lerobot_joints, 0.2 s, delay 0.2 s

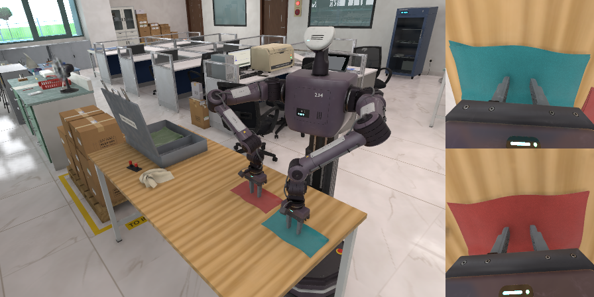R joints 88 42 -125 116 -56 -17 -6, 343 -170 821, 0 0 -100, -23 -97 0, 40. L joints 91 18 -126 87 -54 3 -34, 477 97 822, 0 0 -100, -23 -97 0, 40. Torso joints 779. Base. Camera 1374 455 1674, -70 -56 -44, -60 80 -5
{"right_j1.pos": 87.6, "right_j2.pos": 41.6, "right_j3.pos": -125.3, "right_j4.pos": 116.5, "right_j5.pos": -56.5, "right_j6.pos": -17.5, "right_j7.pos": -6.3, "right_grip.pos": 37, "left_j1.pos": 91.0, "left_j2.pos": 17.8, "left_j3.pos": -126.3, "left_j4.pos": 86.5, "left_j5.pos": -54.1, "left_j6.pos": 2.8, "left_j7.pos": -33.7, "left_grip.pos": 36, "t1.pos": 779.2, "forward.pos": 0.0, "left.pos": 0.0, "turn_left.pos": 0.0}

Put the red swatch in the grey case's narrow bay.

{"right_j1.pos": 87.1, "right_j2.pos": 41.4, "right_j3.pos": -125.4, "right_j4.pos": 116.1, "right_j5.pos": -56.1, "right_j6.pos": -17.7, "right_j7.pos": -6.6, "right_grip.pos": 37, "left_j1.pos": 90.4, "left_j2.pos": 17.5, "left_j3.pos": -126.5, "left_j4.pos": 85.8, "left_j5.pos": -53.7, "left_j6.pos": 2.7, "left_j7.pos": -34.0, "left_grip.pos": 36, "t1.pos": 779.2, "forward.pos": 0.0, "left.pos": -0.1, "turn_left.pos": 0.0}
